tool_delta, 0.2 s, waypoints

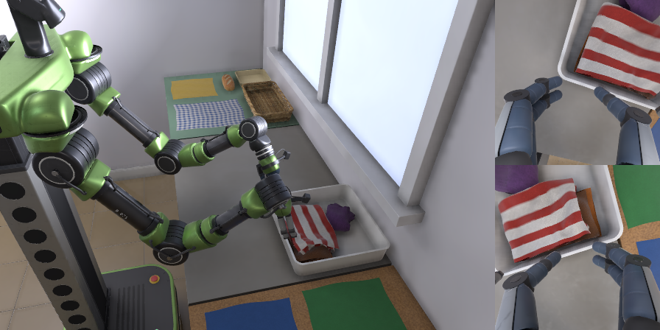R 126 836 803, 28 96 5, -2 6 -100, 47, tips 0 -34 145, 12 30 146, -12 30 146. L 85 836 977, 17 98 8, 45 -1 -89, 47, tips 0 34 146, 12 -31 147, -12 -30 147. Base. Camera 975, 0 60 80, 100 1 0

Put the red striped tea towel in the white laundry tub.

R446522471502510513499t500501500i500500500m500500500 L452447479502502495499t500498500i500501500m500500500 B500500500
